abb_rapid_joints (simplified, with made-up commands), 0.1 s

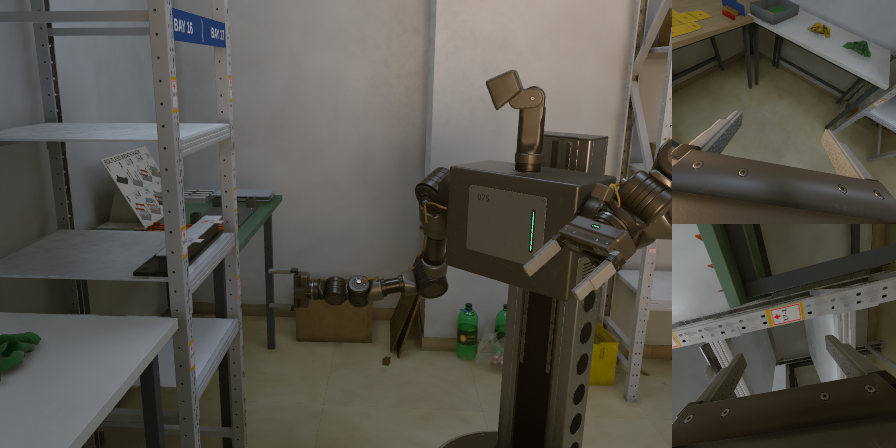R joints -27 18 42 94 8 1 -59, 304 -750 688, 71 -70 1, 0 -1 -100, 110. L joints 1 121 17 142 -35 -9 -39, 466 327 1053, 77 -28 -58, -34 -94 0, 110. Torso joints 575. Base. Camera 1327 806 1380, -62 -74 -25, -77 64 0
T_ROB_R: MoveAbsJ [-26.8,17.8,42.2,94.3,8.3,1.5,-59.4], v10, fine, tool0;
T_ROB_R: g_MoveTo 109.7;
T_ROB_L: MoveAbsJ [1.0,121.3,17.5,142.3,-35.3,-8.7,-39.5], v10, fine, tool0;
T_ROB_L: g_MoveTo 110.0;
Set_torso [575.3];
Set_base [0.0,0.0,0.0];

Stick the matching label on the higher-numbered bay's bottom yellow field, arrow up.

Stop;
